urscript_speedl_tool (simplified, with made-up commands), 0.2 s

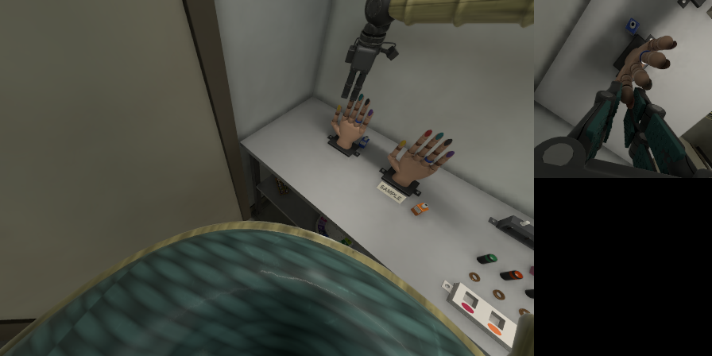R 286 379 611, 2 100 3, -41 3 -91, 15. Camera 1367, 0 83 56, 100 0 0

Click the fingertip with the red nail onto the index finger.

speedl(in_tool([0.002, -0.001, 0.009, 0.00, 0.00, 0.00]), a=5)
rq_move(254)
